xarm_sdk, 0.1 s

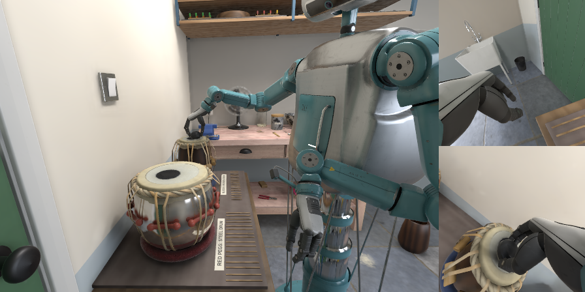R 492 -428 296, 1 -1 -100, 98 -21 1, 42, tips 16 18 124, 21 75 125, 5 74 125. L 270 240 139, 34 0 -94, 0 -100 0, 11, tips 15 -29 125, 15 -65 126, 6 -44 74. Base. Camera 482 638 526, -10 -96 -27, -99 11 -3
right.set_servo_cartesian([492.3, -427.8, 295.8, 179.4, 0.2, 78.0])
right.set_gripper_position(368)
right.move_thumb(15.7, 18.0, 124.1)
right.move_index(21.3, 74.8, 125.3)
right.move_middle(5.1, 74.4, 125.0)
left.set_servo_cartesian([270.0, 239.6, 139.2, 179.9, -20.1, 0.1])
left.set_gripper_position(95)
left.move_thumb(14.7, -28.6, 124.8)
left.move_index(15.4, -64.9, 125.6)
left.move_middle(6.4, -43.7, 74.4)
base.move(0.0, 0.0, 0.0)

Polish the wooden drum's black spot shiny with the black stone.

right.set_servo_cartesian([510.9, -462.5, 285.8, 180.2, 0.2, 78.1])
right.set_gripper_position(235)
right.move_thumb(20.6, 59.3, 109.7)
right.move_index(20.2, 46.9, 116.8)
right.move_middle(4.8, 59.5, 121.0)
left.set_servo_cartesian([270.8, 238.2, 139.5, 180.0, -20.0, 0.0])
left.set_gripper_position(91)
left.move_thumb(14.9, -28.6, 124.9)
left.move_index(15.3, -64.7, 125.6)
left.move_middle(6.4, -43.8, 74.5)
base.move(-0.1, -0.2, 0.0)
